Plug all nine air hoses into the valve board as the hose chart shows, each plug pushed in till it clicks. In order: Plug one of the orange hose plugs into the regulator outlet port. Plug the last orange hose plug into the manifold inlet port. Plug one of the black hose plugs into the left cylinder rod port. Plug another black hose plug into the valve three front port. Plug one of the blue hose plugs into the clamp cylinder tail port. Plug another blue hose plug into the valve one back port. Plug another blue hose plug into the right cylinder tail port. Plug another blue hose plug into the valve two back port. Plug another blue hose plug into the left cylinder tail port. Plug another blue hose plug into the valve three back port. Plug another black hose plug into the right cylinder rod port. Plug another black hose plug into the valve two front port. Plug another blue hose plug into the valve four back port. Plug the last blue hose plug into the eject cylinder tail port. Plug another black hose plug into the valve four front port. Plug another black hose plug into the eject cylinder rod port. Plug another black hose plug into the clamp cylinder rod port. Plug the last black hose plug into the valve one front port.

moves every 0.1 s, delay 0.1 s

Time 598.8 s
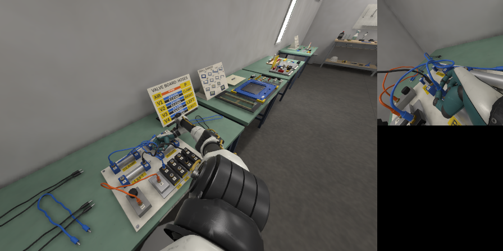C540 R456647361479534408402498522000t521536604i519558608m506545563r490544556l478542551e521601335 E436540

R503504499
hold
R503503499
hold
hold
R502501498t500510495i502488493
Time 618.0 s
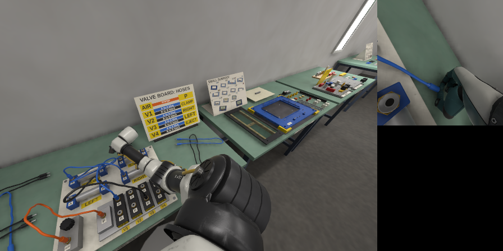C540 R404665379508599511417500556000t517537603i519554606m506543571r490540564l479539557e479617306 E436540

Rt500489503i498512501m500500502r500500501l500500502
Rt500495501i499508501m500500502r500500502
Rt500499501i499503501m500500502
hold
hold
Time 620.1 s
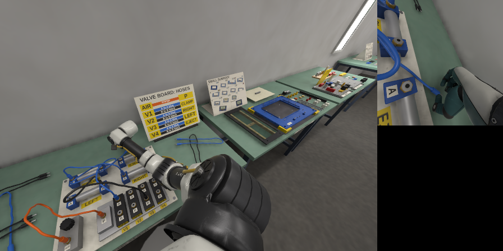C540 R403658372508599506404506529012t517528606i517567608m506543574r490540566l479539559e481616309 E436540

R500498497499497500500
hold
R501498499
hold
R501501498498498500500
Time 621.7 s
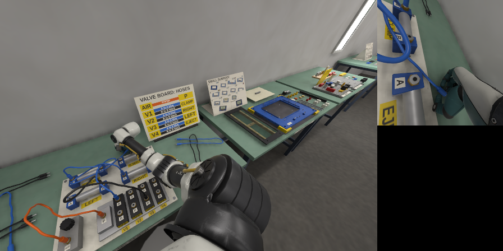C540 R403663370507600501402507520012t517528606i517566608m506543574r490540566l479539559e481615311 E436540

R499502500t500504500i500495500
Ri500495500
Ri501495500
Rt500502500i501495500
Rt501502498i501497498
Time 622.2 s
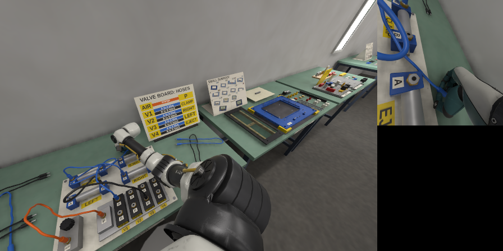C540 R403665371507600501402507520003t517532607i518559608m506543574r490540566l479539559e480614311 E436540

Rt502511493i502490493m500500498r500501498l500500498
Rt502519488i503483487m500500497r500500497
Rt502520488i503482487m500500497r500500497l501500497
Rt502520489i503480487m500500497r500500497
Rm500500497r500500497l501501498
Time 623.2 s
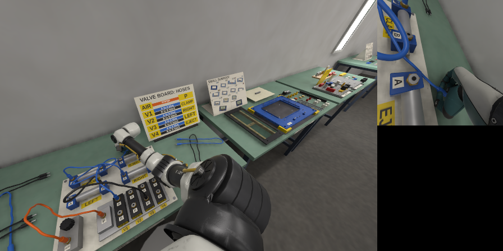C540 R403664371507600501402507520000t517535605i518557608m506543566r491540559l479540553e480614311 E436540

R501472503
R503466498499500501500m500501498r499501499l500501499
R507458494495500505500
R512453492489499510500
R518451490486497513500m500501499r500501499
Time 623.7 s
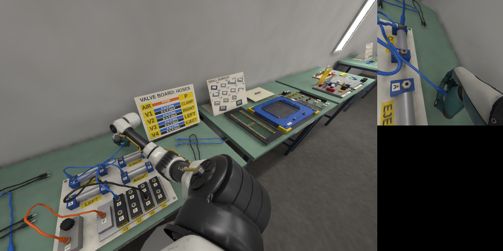C540 R404647371502600496402503519000t517535605i518557608m506544563r490541557l478541552e483613315 E436540

R523451486484496514500
R527456481482497514500
R530462478480498513500
R531469475479499510500
R531474472478500507500
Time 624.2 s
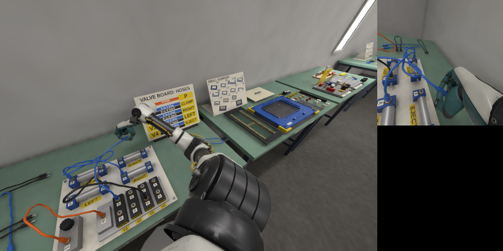C540 R416625361480592466403485516001t518535605i518557608m506545562r490542556l478542551e510607330 E436540

R530478469477501503500
R529481468475501500500
R526485468474500497500
R523489467473499495500
R520497463472498495500
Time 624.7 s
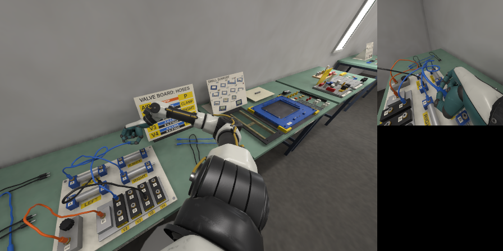C540 R431615343479569431403493523001t518535605i518557608m506545562r490542556l478542551e538586339 E436540

R517507460473497496500
R512521461478498499500
R508533465483500501500
R504543475491502501500
R500547483498504501500
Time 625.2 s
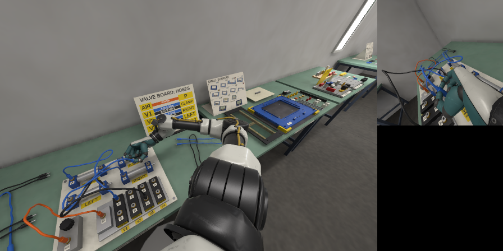C540 R439624323483537409402505521001t518535605i518557608m506545562r490542556l478542551e544586337 E436540

R495538476500504502500
R491524465500502502500
R490511462500500502500
R491505466500500502500
R493501473500500502500
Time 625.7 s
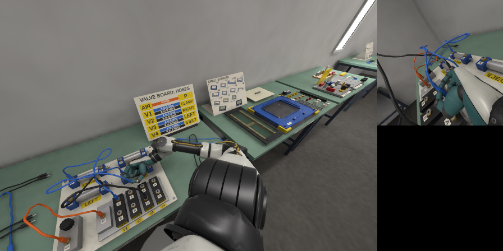C540 R435639308478535409403502524001t518535605i518557608m506545562r490542556l478542551e545607323 E436540

R495499481
R497499490500500501500
hold
Rt503520489i505480485r500501499l500500499
hold
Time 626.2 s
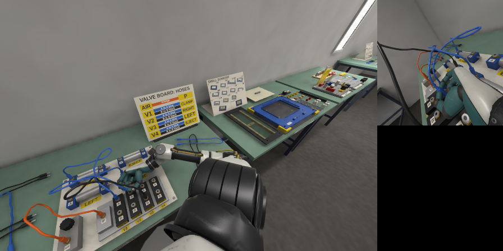C540 R434640302477534409403500524001t518535605i518557608m506545562r490542556l478542551e545612317 E436540

hold
hold
R499499498
hold
R498499499
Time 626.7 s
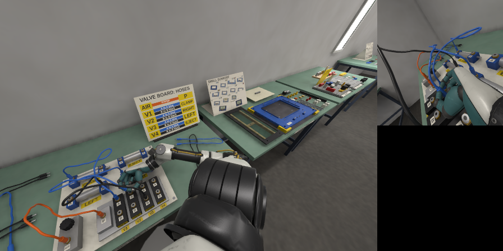C540 R434640302477534409403500524001t519535606i518557608m506545562r490543555l478542551e545613317 E436540

hold
R499499499
hold
hold
hold
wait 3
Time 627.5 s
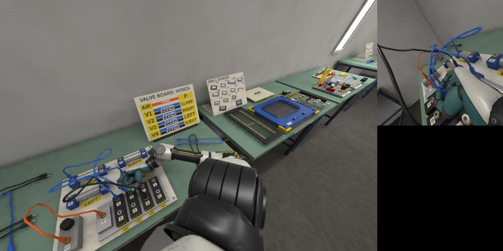C540 R434640302477534409403500524001t519535606i518557608m506545562r490543555l478542551e544613317 E436540

hold
hold
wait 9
Rt501519489i505479484
hold
hold
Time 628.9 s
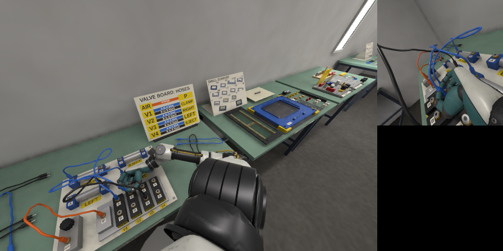C540 R434640302477534409403500524001t519535606i518557608m506545562r490543555l478542551e544613317 E436540

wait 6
R498503500
R496507500
R496508500
R498507500
R500505500
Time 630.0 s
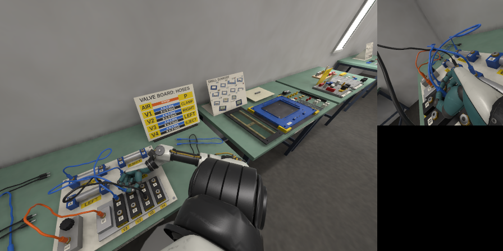C540 R433642302477534409403500524001t519535606i518557608m506545562r490543555l478542551e543615315 E436540

R501504500
R501502500
R501501501
R502501502
R503501503
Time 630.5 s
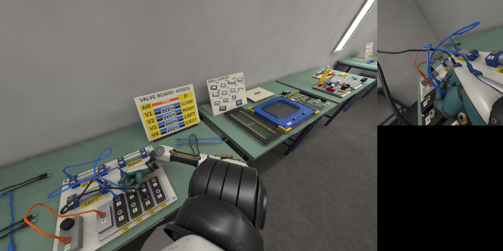C540 R433644303477534409403499524001t519535606i519557608m506545562r490543555l478542551e542616314 E436540

R504501505
R504501506
R503501506
R503502506
R501503503t501519489i505479482
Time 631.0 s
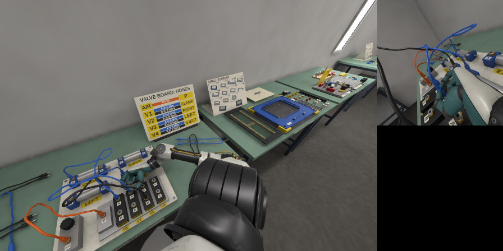C540 R434644305477534409403499524001t518535606i519557608m506545562r490543555l478542551e543614317 E436540

R500504500
R499502498
hold
hold
hold
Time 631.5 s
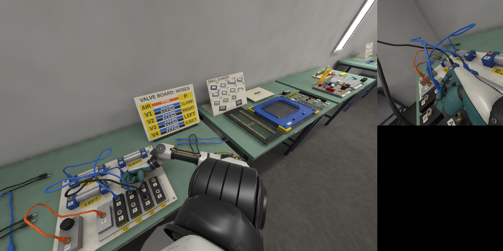C540 R434644305477534409403499524001t518535606i519557608m506545562r490543555l478542551e543614316 E436540

R501502499501500499500
R501503498507500497500
R501505497513500496500
R502507498511500497500
R502507500
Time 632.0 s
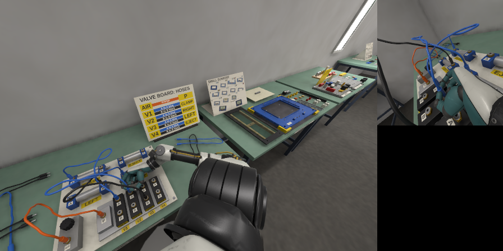C540 R434646304478543413403500524001t518535606i519558608m506545562r490543555l478542551e544615315 E436540

R502508501
R502509501
R503509502
R503509503t502520488i504480486
R503509503
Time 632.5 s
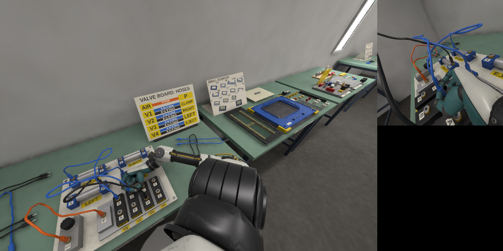C540 R434647305478546414403499524001t519535605i519558608m506545562r490543555l478542551e543615315 E436540

R503506503
R502506504
R501507504
R501507503
R501508502
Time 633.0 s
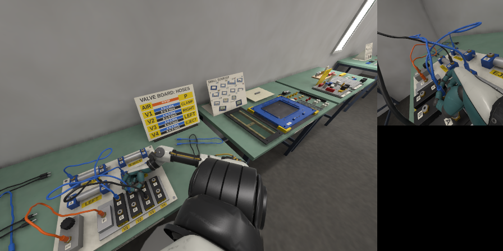C540 R434648305479546414403499524001t520536605i519558608m506545562r490543555l478542551e543616315 E436540

hold
R502508502
R502509502
R503509503
R502506503
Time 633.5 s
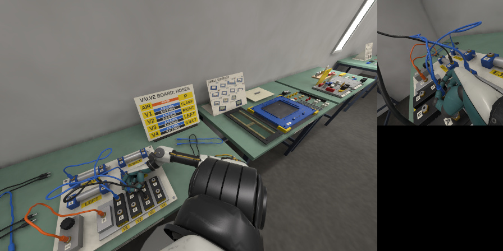C540 R434649305478547414403498524001t521536604i519558608m506545562r490543555l478542551e542616315 E436540

R502505502
R502504502
hold
hold
R501502500t500510495i502488493
R500500499t501500500i500499500
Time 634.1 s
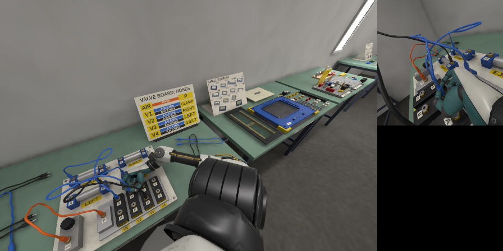C540 R434648305479547414403499524001t521536605i519558609m506545562r490543555l478542551e543616315 E436540

R500499499t500498500i499502500
Rt500496501i499504500
R499499500t499492502i499507499m500499503r500499502l500499501
R500497502t497492502i498507498m500499506r500498506l501498505
R501493506t497497500i499504499r500499504l500499504
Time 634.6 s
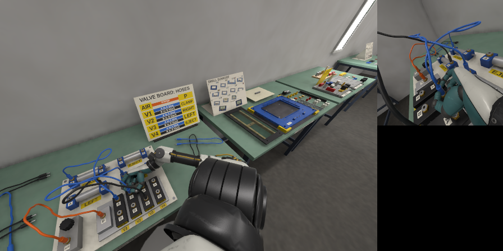C540 R434648305479547414403500524008t521531606i519563609m506545563r490543556l478541551e543616314 E436540

R502490511t497500500i499500500m500500506r500497504l501498504
R504490518497500501500m500500506r500498504l501499504
R506491522493500501500i500499500l501500504
R506493522493500501500m500500503
R504494517494500502500r500500502
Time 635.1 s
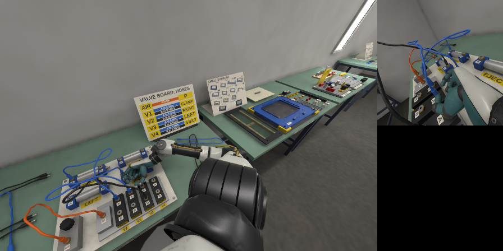C540 R436644312478543412403500524013t517527607i517567608m506544573r490539564l479539558e544609322 E436540

R502495509l500500501
Rr500501501
Rr500501501
hold
E501500
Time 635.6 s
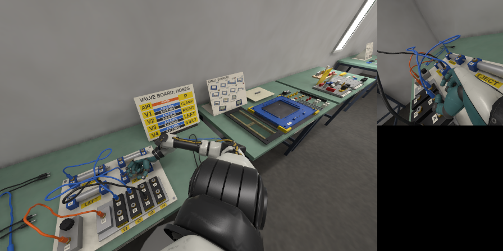C540 R438642317478538410403500524012t517528607i517566608m506544574r490540566l479539560e543606325 E436540

E515502
E540504
E572507
E603510
E629512
E646514
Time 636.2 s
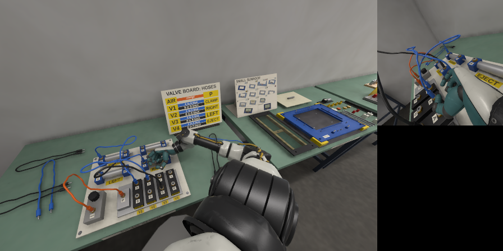C542 R463642330455538419412500548012t517528607i517566608m506544574r490540566l479539560e567605310 E450542

E652514
E648514
E635512
R499499500 E611510
E581508
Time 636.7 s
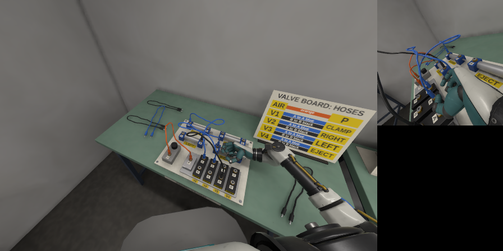C546 R549640326411538475473500596012t517528607i517566608m506544574r490540566l479539560e608603238 E496546

hold
hold
hold
hold
hold
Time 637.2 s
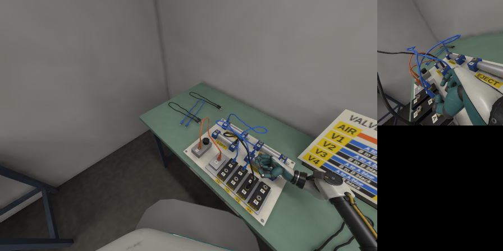C548 R575640309407538501501500600012t517528607i517566608m506544574r490540566l479539560e607603208 E512548

hold
hold
R506496500
R514492499499500500500
R522486498
R526481496
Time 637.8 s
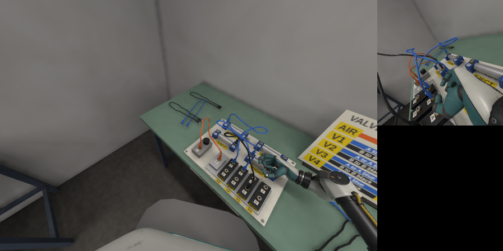C548 R579638308407538501501500600012t517528607i517566608m506544574r490540566l479539560e609600208 E512548

R528473494
R527467492
R522463493
R516462495
R510465498499498499500
